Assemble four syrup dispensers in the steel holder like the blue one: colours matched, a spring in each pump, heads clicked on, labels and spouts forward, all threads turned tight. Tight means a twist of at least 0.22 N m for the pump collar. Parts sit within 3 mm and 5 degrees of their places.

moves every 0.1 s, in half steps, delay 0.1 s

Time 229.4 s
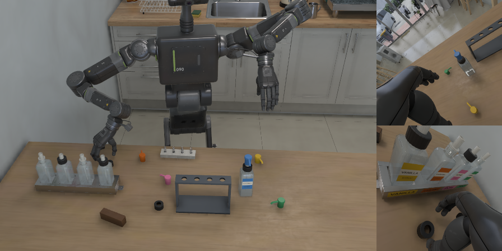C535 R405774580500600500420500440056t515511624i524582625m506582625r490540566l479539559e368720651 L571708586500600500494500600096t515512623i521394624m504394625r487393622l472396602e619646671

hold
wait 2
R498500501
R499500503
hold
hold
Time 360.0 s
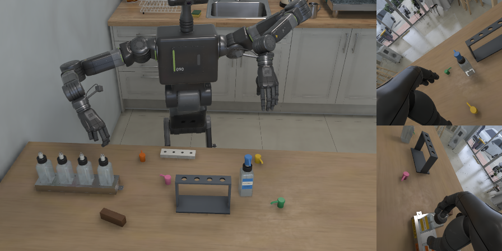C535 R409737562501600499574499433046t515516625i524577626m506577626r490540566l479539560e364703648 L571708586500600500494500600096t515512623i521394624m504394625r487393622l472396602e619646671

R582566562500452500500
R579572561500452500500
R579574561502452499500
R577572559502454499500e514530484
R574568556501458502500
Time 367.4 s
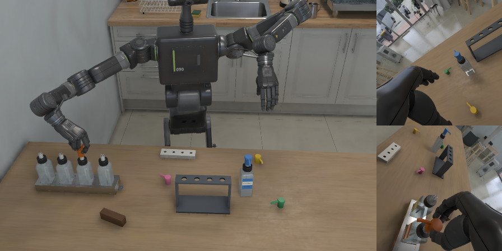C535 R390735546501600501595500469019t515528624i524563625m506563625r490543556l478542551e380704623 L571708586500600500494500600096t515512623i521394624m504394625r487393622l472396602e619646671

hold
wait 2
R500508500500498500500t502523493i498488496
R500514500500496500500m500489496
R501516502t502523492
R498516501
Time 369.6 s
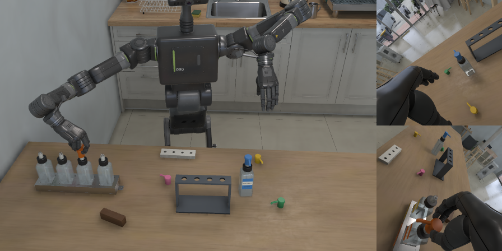C535 R390736547502600501595498470021t515527624i524563625m506563626r490543556l478542551e380704623 L571708585500600500494500600096t515512623i521394624m504394625r487393622l472396602e619646671

R501500502501500502500t500499500i500502500m500502500
R501500502t500498500i500502500m500502500
Rt500497500i500503500m500504500
Rm500503500
Rt500499500i500502500m500503500r500499502l500499501
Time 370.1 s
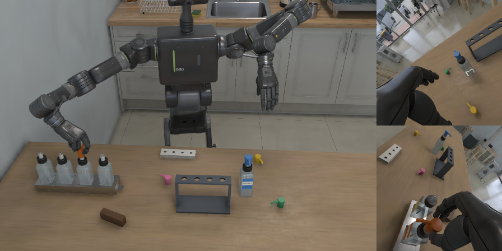C535 R390736546501600501595499470028t515524624i524567625m507567626r490543556l478542551e380704622 L571708585500600500494500600096t515512623i521394624m504394625r487393622l472396602e619646671

R501492502t500501500r500498506l501497503
R501484502498500501500i500501500r500499504l501498505
R503478501r500497504
R501474504499500503500r500499505l500500502
R501480504l500501503
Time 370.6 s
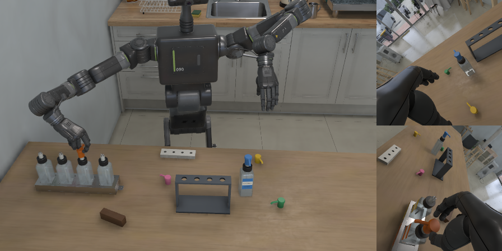C535 R390734546501600501595500470029t515524624i524568625m507569626r490540561l479539555e380703622 L571708585500600500494500600096t515512623i521394624m504394625r487393622l472396602e619646671

R501490502498500501500
Rr500500502l500500503
Rr500500501
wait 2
R503498503
hold
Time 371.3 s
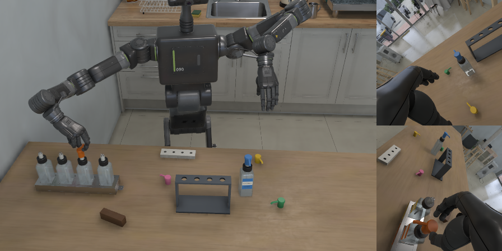C535 R390732546500600500595500470029t515524624i524568625m507569626r490540566l478539559e380702623 L571708585500600500494500600096t515512623i521394624m504394625r487393622l472396602e619646671

R501496504
hold
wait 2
R500498500t500504500i500495500m500495500
Rt500505500m500494500
R501498497i500494500m500494500
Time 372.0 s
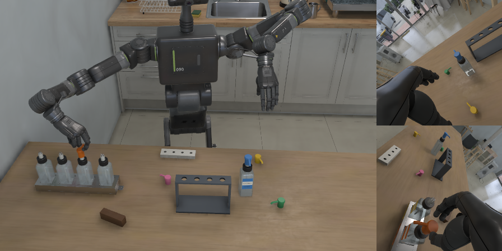C535 R390732547500600500595500470027t515525624i524567626m507568626r490540566l478539559e380702623 L571708585500600500494500600096t515512623i521394624m504394625r487393622l472396602e619646671

R501498496t500504500i500494500m500494500
R499498496t500504500i500494500m500494500
R497498499t500504500i500494500m500494500
R500498500t500504500i500494500m500494500
Rt500504500i500494500m500494500
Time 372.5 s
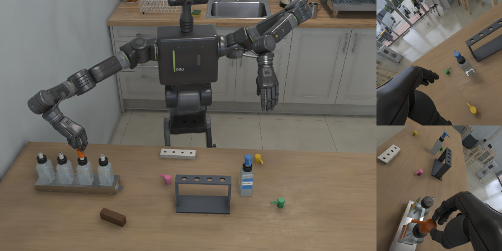C535 R389732545500600500595500470011t515532624i524558626m507558626r490540566l478539559e381702621 L571708585500600500494500600096t515512623i521394624m504394625r487393622l472396602e619646671

Rt500504500i500494499m500494499
Rt500505500
Rt500505500
Rt500505500i500499500
R501500502t500505500
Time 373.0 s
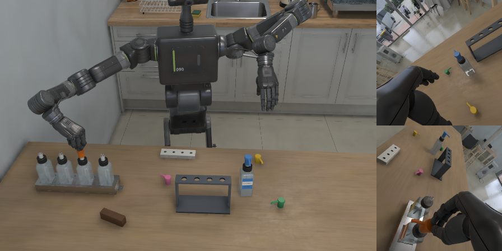C535 R389732545500600500595500470000t515539624i524550625m507551625r490540566l478539559e381702621 L571708585500600500494500600096t515512623i521394624m504394625r487393622l472396602e619646671

R501504502t500505498i499498499m499497499l501500500
R500508500t501512495i498494498m499494497r500501498l501500498
R498512501t502518492i497491496m499491495r500500497
R498516501t502519492i497491496m499491495r500500497l501500497
R496522501r500500497
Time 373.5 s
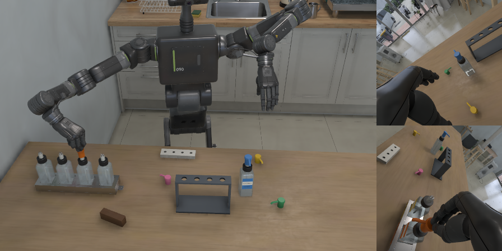C535 R389733545500600499595500470000t515543623i524549625m506549624r490540564l479539558e381702621 L571708586500600500494500600096t515512623i521394624m504394625r487393622l472396602e619646671

R496530499r500500497l500500498
R496534499r500500497l500500498
R496538499r500500497l500500498
R495540498r500501497l500501498
Rl500501498
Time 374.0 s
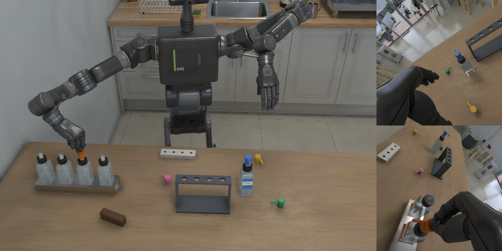C535 R389734545501600499595499470000t514543623i523548624m505548624r490540560l479540554e381703621 L571708586500600500494500600096t515512623i521394624m504394625r487393622l472396602e619646671

R495532498r500501498l500501498
R497524497
R499514498r499501499l500501499
R502502499
R503492501r499501499l500501499
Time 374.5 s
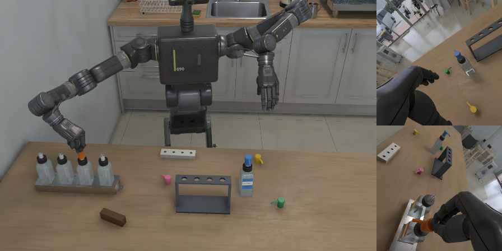C535 R389734545500600499595500470000t514543623i523548624m505548624r490541557l478541552e381703621 L571708586500600500494500600096t515512623i521394624m504394625r487393622l472396602e619646671

R503484501r500501499
R503480501r500501499
R503484503r500501499
hold
hold
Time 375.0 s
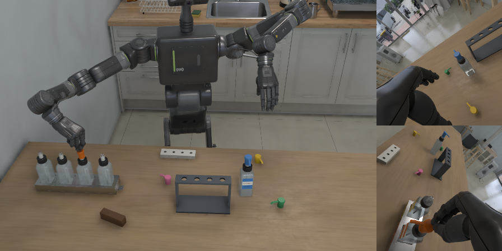C535 R389732545500600500595500470000t514544623i523549625m505548624r490542556l478542551e381702621 L571708585500600500494500600096t515512623i521394624m504394625r487393622l472396602e619646671

hold
R507478502t503516493i498492497m500493496
R518458502500498500500t502506497i500500499m501501499r500499502l500499501
R537456503500494500500t500487501i503516502m501518502r500499504l501498505
R555470505500492500500t500473501i502525501m501524501r500498508l501498507
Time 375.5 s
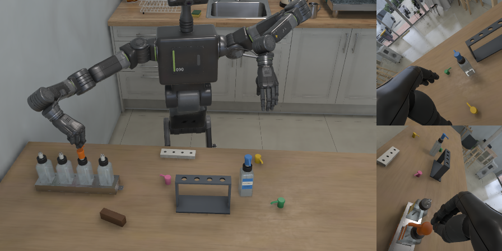C535 R391727545500600500596500471000t515544623i524550625m505549624r490542556l478542551e381700620 L571708585500600500494500600096t515512623i521394624m504394625r487393622l472396602e619646671

R575494507500490500500t499473502i500524501m500525502r500499505l501498506
R588520508500488500500t500483500i498514499m500514500l500499504e503524501
R603538509500484500500t500494500r500500502e508532499
R610542509500484500500l500500502e514532493
R612544510500484500500i500501500r500500502
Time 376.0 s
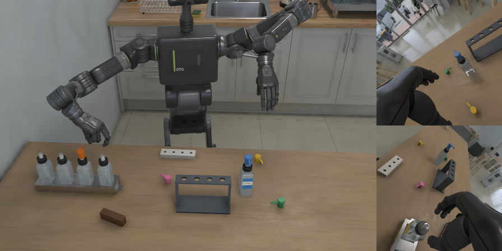C535 R414730547500600500598500482045t515517624i524577625m506577625r490540564l478539559e384706619 L571708585500600500494500600096t515512623i521394624m504394625r487393622l472396602e619646671

R612544510500484500500r500500502
R608552510499484498500
R599562509499486498500
R594568506500488500500
R596568508500486500500
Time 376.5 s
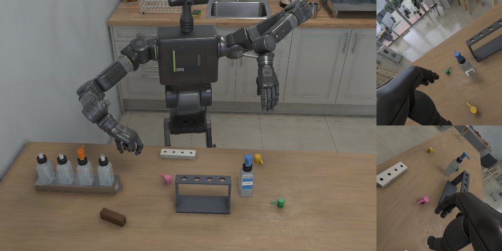C535 R440742549500600500600500495045t515516624i524577625m506577625r490540566l478539560e390714616 L571708585500600500494500600096t515512623i521394624m504394625r487393622l472396602e619646671

R594570508500486500500
R594570508499486498500e549530482
R590568508499488498500
R579560507499488498500
R553550506500492500500
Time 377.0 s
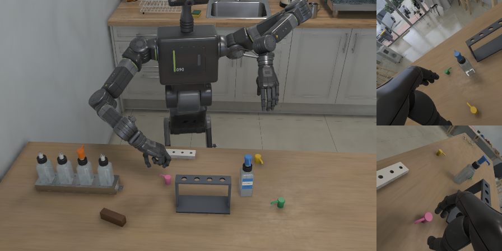C535 R466761550500600500600500508045t515516624i524577625m506577625r490540566l478539560e404723611 L571708585500600500494500600096t515512623i521394624m504394625r487393622l472396602e619646671

R529536504
R510518503
R501506504
hold
hold
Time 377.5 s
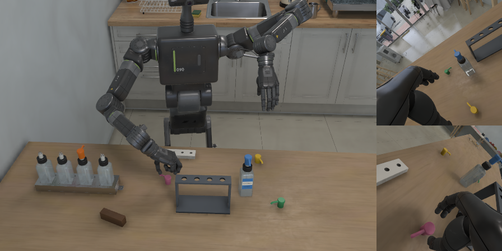C535 R474770551500600500599500511045t515516624i524577625m506577625r490540566l478539560e410727610 L571708585500600500494500600096t515512623i521394624m504394625r487393622l472396602e619646671

hold
R498498501
R498504501t500505500i500495500m500495500
R498512501
R499522503t500505500i500495500m500495500
R499526503t500505500i500495500m500495500
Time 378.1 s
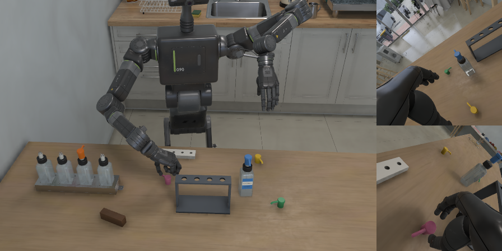C535 R474772550500600500599500511037t515520625i524573625m506573625r490540566l478539560e410728610 L571708585500600500494500600096t515512623i521394624m504394625r487393622l472396602e619646671

R499526503t500504500i500495500m500495500
R499520503t500504500i500495500m500495500
R499512503t500505500i500495500m500495500
R499504503t500505500i500495500m500495500
Rt500505500i500495500m500495500
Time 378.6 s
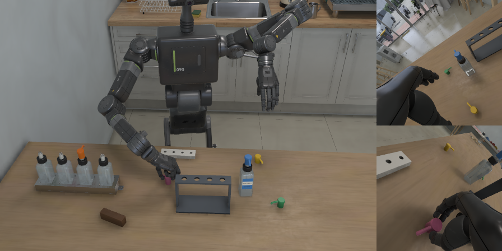C535 R474778551500600500599500511024t515526625i524566626m506565625r490540566l478539560e411730611 L571708585500600500494500600096t515512623i521394624m504394625r487393622l472396602e619646671

Rt500504499i500498499m500499499
Rt501512497i499496499m500496498r500500498l501500498
Rt502519494i499493497m500493496r500500497
Rt502520493i498490497m500491496l501500497
Rt502520494i498489497m500490496r500500497
Rr500500497l501500497
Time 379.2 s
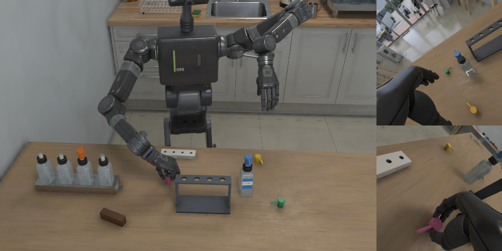C535 R474778551500600500599500511020t515529624i524564625m506564625r490540563l479539558e411730611 L571708585500600500494500600096t515512623i521394624m504394625r487393622l472396602e619646671

R496498501t501519494
Rr500500497l501501498
R496498501l500500498
hold
Rr500501497l500500498
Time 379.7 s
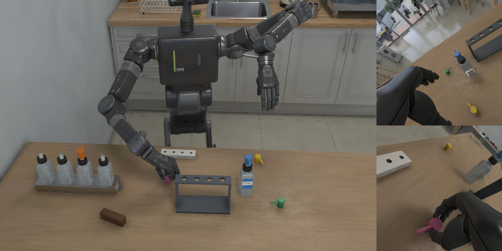C535 R473778551500600500599500511020t515529624i524564625m506564625r490540559l479540554e411730611 L571708585500600500494500600096t515512623i521394624m504394625r487393622l472396602e619646671

R499494503
R492474503
R484452502498504501500r499501499l500501499
R458434501496512501500
R430426502496520501500
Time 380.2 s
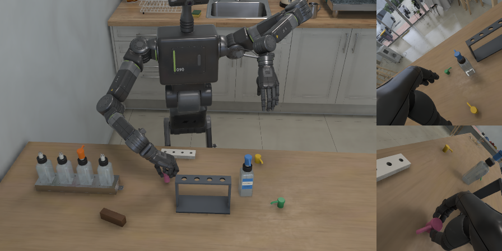C535 R472773551499600500599501510020t515529624i524564626m506564625r490541557l479540552e409728611 L571708585500600500494500600096t515512623i521394624m504394625r487393622l472396602e619646671

R411418500497524503500r500502499l500501499
R404414501497526503500e430458525
R404412499497528503500e434454528
R404412499497528503500e440454528
R404410501498528505500
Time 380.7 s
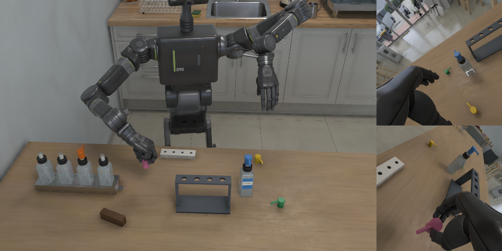C535 R447749550496600496599503485020t515529624i524564626m506564625r490543556l478541551e388717619 L571708585500600500494500600096t515512623i521394624m504394625r487393622l472396602e619646671

R404412501498528505500
R402422499498528505500
R398436501498530505500
R389452500498532507500
R380464499498534507500
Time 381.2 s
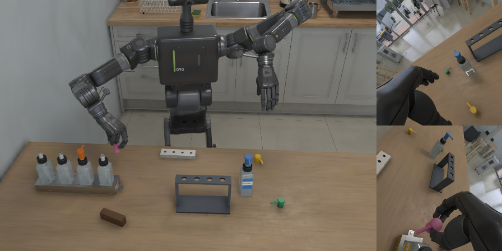C535 R420730550491599496591507459020t515529624i524564626m506564625r490543556l478541551e377707627 L571708585500600500494500600096t515512623i521394624m504394625r487393622l472396602e619646671

R379472499498536507500
R380476499499534509500
R378484498499536509500
R382492496499536509500
R397500499498530507500e484482521
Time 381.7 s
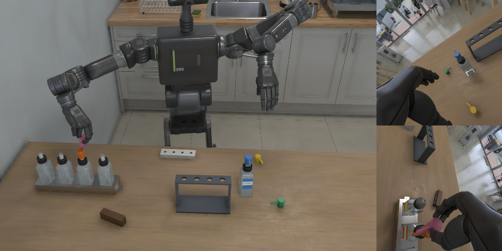C535 R390724549484599499575511435020t515529624i524564626m506564625r490543556l478541551e371703634 L571708586500600500494500600096t515512623i521394624m504394625r487393622l472396602e619646671

R417506500500524506500
R447518500499516504500
R474528499499508503500
R491520499
hold
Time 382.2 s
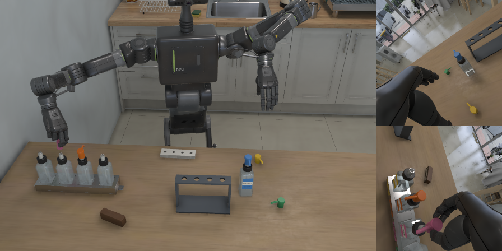C535 R371728549480598502560514421020t515529624i524564626m506564625r490543556l478541551e369701638 L571708586500600500494500600096t515512623i521394624m504394625r487393622l472396602e619646671

hold
R503498501501500502500
hold
hold
R503496501
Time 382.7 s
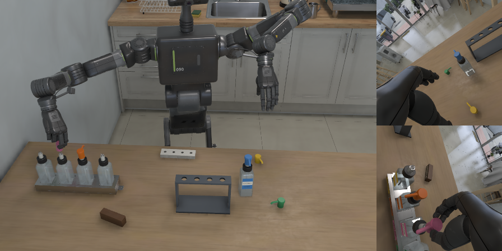C535 R370729549479598502560515421020t515529624i524564626m506564625r490543556l478541551e369701638 L571708585500600500494500600096t515512623i521394624m504394625r487393622l472396602e619646671

hold
R504496501
hold
R504496501
hold
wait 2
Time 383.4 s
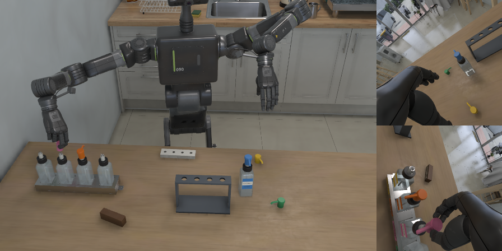C535 R371729549479598502560515421020t515529624i524564626m506564625r490543556l478541551e369701637 L571708585500600500494500600096t515512623i521394624m504394625r487393622l472396602e619646671

R501510502501496496500
R498520501502492493500
R498524501
R500520500
R501512502t500519494i499489496m500491497
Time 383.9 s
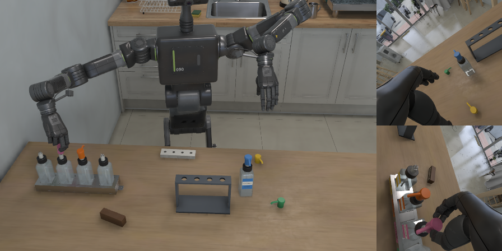C535 R371733548482598502563513424020t515529624i524564626m506564625r490543556l478541551e369702637 L571708585500600500494500600096t515512623i521394624m504394625r487393622l472396602e619646671

R501506502
R497502503
R492500503499500498500
R488498502498500484500
R488500502497500469500
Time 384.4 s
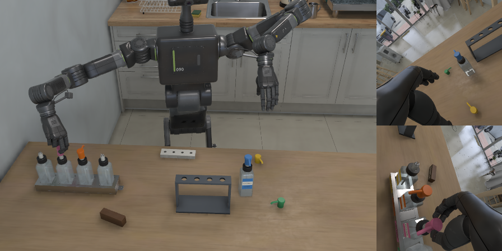C535 R369735549484599502563512423020t514529624i525564625m506564625r490543556l478541551e369703638 L571708585500600500494500600096t515512623i521394624m504394625r487393622l472396602e619646671

R490502502498500471500
R496502501498500482500
R501502502499500492500
Rt503519494i498490497m499490496
hold
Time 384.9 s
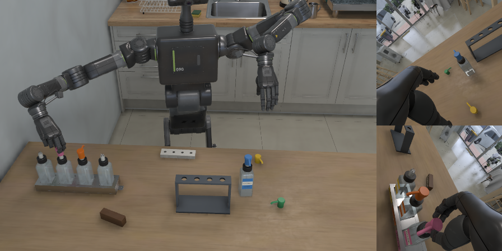C535 R368735549503600500564499423020t514529624i524563625m506564625r490543556l478541551e370704637 L571708586500600500494500600096t515512623i521394624m504394625r487393622l472396602e619646671

hold
hold
hold
R502506499500506500500t504520494i498489497
R503512501500512500500t504521493i498488496m500489496
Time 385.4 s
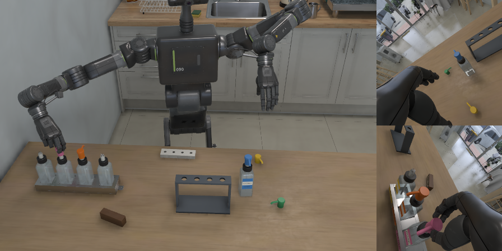C535 R368736549503600500563498422019t514529624i524564625m505564625r490543556l478541551e370705637 L571708586500600500494500600096t515512623i521394624m504394625r487393622l472396602e619646671

R501514504t503522493
R501514502
hold
hold
R502504499
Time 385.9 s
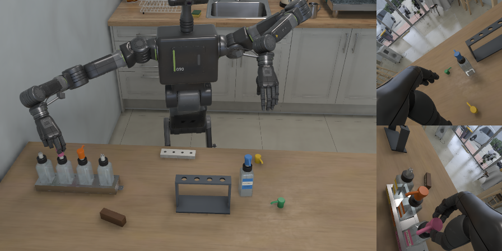C535 R368736549503600499560498420019t515529624i525563625m506563625r490543556l478541551e369705639 L571708586500600500494500600096t515512623i521394624m504394625r487393622l472396602e619646671

R502498499
R502498499
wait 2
Rt502517495i498491497m500493497
Rt501506499i499497499m500497499
R502498499t500499500i500501500m500501500
Rt500499500i500501500m500501500
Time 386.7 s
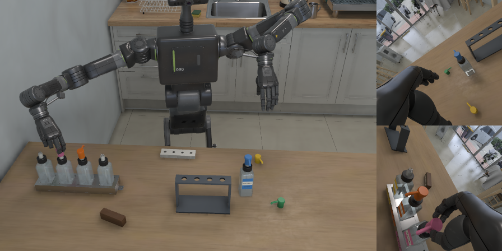C535 R368736549503600500560499420020t515528624i525564625m506563625r490543556l478541551e369705639 L571708586500600500494500600096t515512623i521394624m504394625r487393622l472396602e619646671

Rt500499500i500502500m500502500
Rt500498500i500502500m500502500
Ri500503500m500503500
Ri500502500m500502500
R503496501i500501500m500501500
R503490501r500499501l500500501
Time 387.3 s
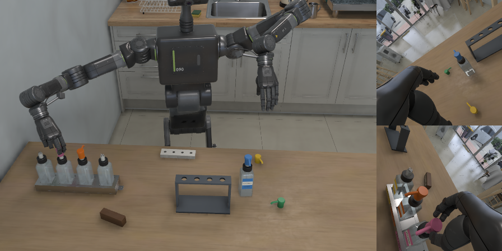C535 R368736549503600500560499420028t515525624i525568625m506568625r490543556l478541551e369705638 L571708585500600500494500600096t515512623i521394624m504394625r487393622l472396602e619646671

R501484502499502503500r500498502
R501478502499502504500r500499502
R503476501499500504500r500499503l500500501
R503482501i499500500m500501500r500499504l501497503
R503492501m501501500l501499503
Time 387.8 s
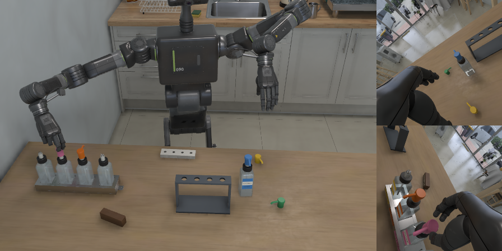C535 R368732549500600500560500420028t515525624i525568625m506568625r490541559l478541552e369704638 L571708586500600500494500600096t515512623i521394624m504394625r487393622l472396602e619646671

Rl501498504
Rr500500502l501499503
Ri500501500r500500502l501499503
Rr500500502
Rr500500502l500500502
R503500501r500500502
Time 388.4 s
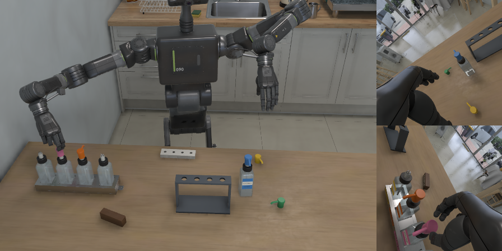C535 R368732549500600500560500420029t515525624i524569625m507568625r490541563l479538558e369703638 L571708585500600500494500600096t515512623i521394624m504394625r487393622l472396602e619646671

Rr500500502
Rl500501501
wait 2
R500496500t500506500i500496500m500495500
R497496499
R497498499i500496500
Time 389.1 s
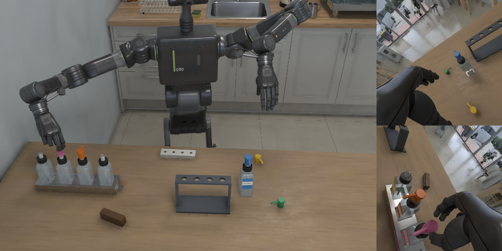C535 R368732549500600500560500420027t515526625i524568625m507568625r490541566l478539560e369703638 L571708585500600500494500600096t515512623i521394624m504394625r487393622l472396602e619646671

R497498499t500505500i500495500m500495500
R499498498t500505500m500495500
R499496498i500495500m500495500
Rt500505500i500495500m500495500
R500498500t500505500i500495500m500495500
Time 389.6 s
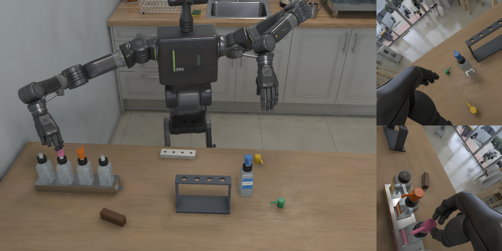C535 R367732548500600500560500420011t515534625i524561625m507559625r490541566l478539560e370703637 L571708585500600500494500600096t515512623i521394624m504394625r487393622l472396602e619646671

Rt500505500i500495500m500495500
Rt500505500i500495500m500495500
Rt500505500i500495500m500496500
Rt500503499i499499499m500499499
R503500501t501509497i499496498m499496498r500500499l500500499
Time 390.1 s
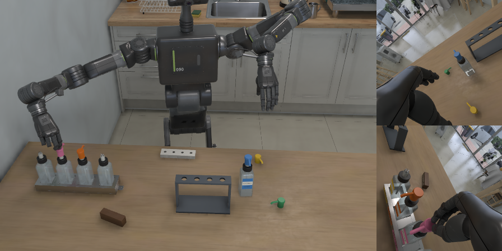C535 R367732548500600500560500420000t515541625i524553626m507552625r490541566l478539560e370703637 L571708585500600500494500600096t515512623i521394624m504394625r487393622l472396602e619646671

R503504501t502516494i498493497m499492496r500500497l501500497
R501508502t502516494
R499512503t500506498i499497499m500497499r500500497l501501497
R498518501t501511496i499495498m500495498r500500497l501500498
R496526501t502518492i498491496m499491495l500500498
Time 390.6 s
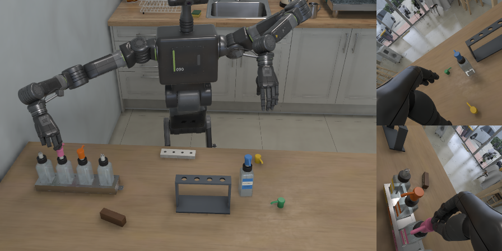C535 R367733548500600499560499420000t515544624i523552625m506551625r490541563l479540557e370704637 L571708586500600500494500600096t515512623i521394624m504394625r487393622l472396602e619646671

R496532499i498492497r500500497l500500498
R496538499l500500498
R496534499r500501497l500501498
R494538500l500501498
R493540498r500501498l500501498
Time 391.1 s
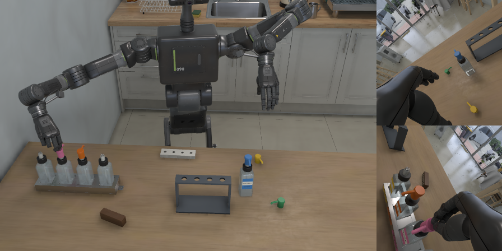C535 R367734548501600498560498420000t515546623i523551624m506550625r490541559l479540553e370705637 L571708586500600500494500600096t515512623i521394624m504394625r487393622l472396602e619646671

R495538498
R497528499r499501499l500501499
R499516498
R499504498
R502492499r500501499
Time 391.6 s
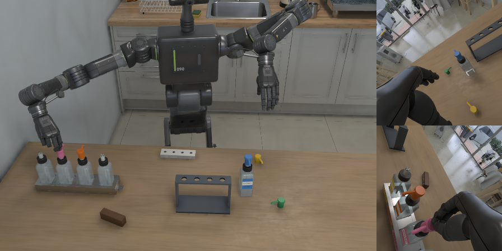C535 R367734548501600499560499420000t515546623i523551625m506550625r490542557l478542551e370704637 L571708586500600500494500600096t515512623i521394624m504394625r487393622l472396602e619646671

R503484501
R503480501
R503484501
hold
hold
